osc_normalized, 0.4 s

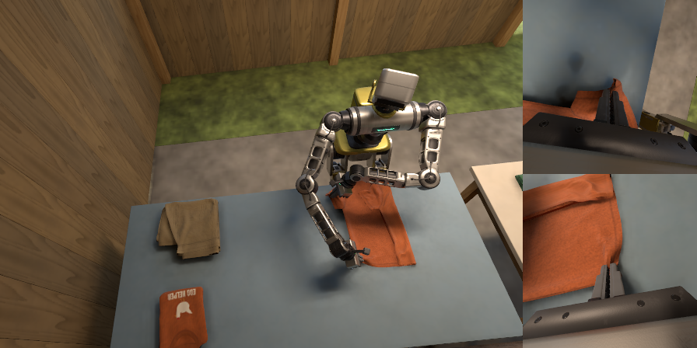R 567 -151 31, 3 58 -81, 100 0 4, 4. L 249 -214 53, 1 -38 -92, -100 0 0, 3. Base. Camera 923 -531 1426, -52 -2 -85, 8 99 -6

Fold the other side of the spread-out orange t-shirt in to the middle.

[-0.006, 0.078, 0.083, -0.330, -0.069, -0.026, 0.90, -0.005, 0.174, 0.214, -0.233, 0.002, 0.002, 0.91, 0.000, 0.000, 0.000]
